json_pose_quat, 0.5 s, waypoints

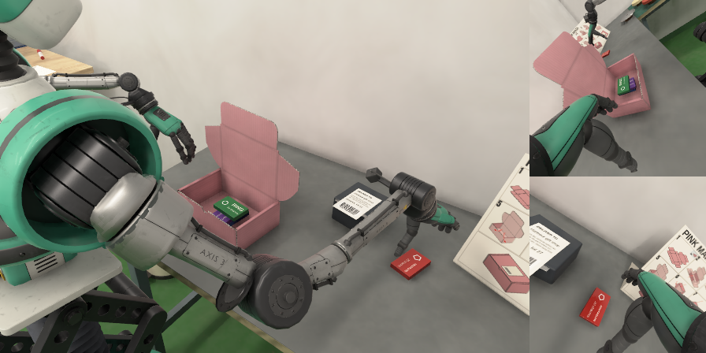R 606 -444 883, 2 -1 -100, 99 -16 2, 96, tips 15 -26 115, 21 119 116, 4 120 117, -13 120 113, -29 117 92. L 409 217 918, -1 -1 -100, -35 94 -1, 96, tips 15 11 123, 21 -104 125, 4 -105 125, -13 -105 121, -28 -103 103. Base. Camera -119 -643 1510, 61 56 -56, 68 -73 0
{"right": {"position": [0.606, -0.444, 0.883], "rotation": [0.009, 0.763, 0.647, 0.002], "gripper": 0.096, "thumb": [0.015, -0.026, 0.115], "index": [0.021, 0.119, 0.116], "middle": [0.004, 0.120, 0.117], "ring": [-0.013, 0.120, 0.113], "little": [-0.029, 0.117, 0.092]}, "left": {"position": [0.409, 0.217, 0.918], "rotation": [0.004, 0.177, -0.984, 0.003], "gripper": 0.096, "thumb": [0.015, 0.011, 0.123], "index": [0.021, -0.104, 0.125], "middle": [0.004, -0.105, 0.125], "ring": [-0.013, -0.105, 0.121], "little": [-0.028, -0.103, 0.103]}, "base": [0.000, 0.000, 0.000]}

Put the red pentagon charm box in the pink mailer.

{"right": {"position": [0.610, -0.448, 0.861], "rotation": [0.015, 0.769, 0.639, 0.002], "ring": [-0.013, 0.121, 0.113]}, "left": {"thumb": [0.015, 0.010, 0.124]}}
